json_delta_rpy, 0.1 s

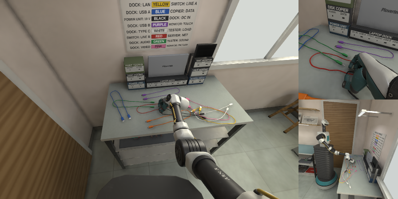R 629 -60 810, -7 47 -88, 99 15 0, 12, tips 18 28 106, 17 66 107, 6 43 74, -10 41 65, -21 39 59. Base. Head 1 46. Camera 79 -1 1499, 68 2 -73, 2 -100 0

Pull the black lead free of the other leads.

{"arm": {"position": {"x": -1.9, "y": -1.2, "z": 6.7}}}
